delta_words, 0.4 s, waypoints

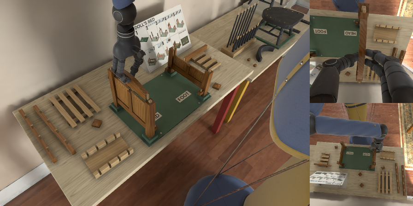R -93 601 650, -2 100 -2, -73 -2 -68, 12, tips 0 -17 176, 15 17 178, -15 17 178. Base. Camera 1694, 2 77 64, 100 -2 0

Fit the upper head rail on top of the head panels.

R down 10 close 12t500522490i500483493m500483493 B500500500
